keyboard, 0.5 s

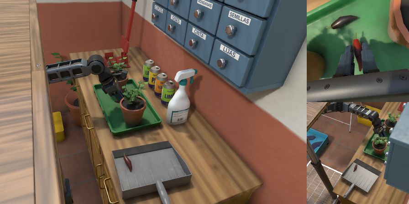R -104 648 915, 49 87 11, 19 2 -98, 20. Camera 698, 4 58 81, 100 -7 0

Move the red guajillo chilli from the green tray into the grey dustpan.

> a50 r20 s82 i1 e12 j1 x3
